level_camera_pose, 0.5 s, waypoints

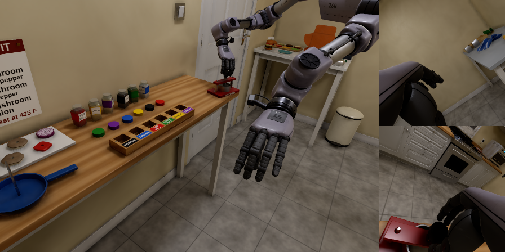R 234 401 1274, -1 100 0, 40 0 -92, 43, tips 15 18 124, 23 76 126, 5 76 126, -13 76 121, -34 77 110. L 152 323 387, -23 88 -43, 48 48 74, 96, tips 15 12 123, 26 -105 124, 5 -106 125, -16 -106 122, -40 -102 103. Base. Camera 1383, 4 51 86, 100 -8 0
R558600569499600500540500408043t500500500i500500500m500500500r500500500l500500500 L538581347477588457548548574096t500500500i500500500m500500500r500500500l500500500 B500500500

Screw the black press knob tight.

R558601569501600501483501401017t500508500i499490500m500490500r501488500l503488500
